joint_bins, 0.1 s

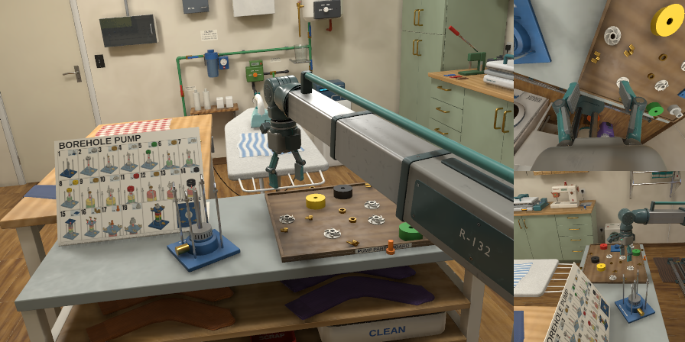R joints -16 97 183 183 0 -97 -11, 841 221 162, 0 0 -100, 44 -90 0, 67. Torso joints 663. Camera -205 356 581, 94 -5 -35, -9 -99 -8

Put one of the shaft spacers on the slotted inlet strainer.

133 125 127 127 128 131 123 177 128
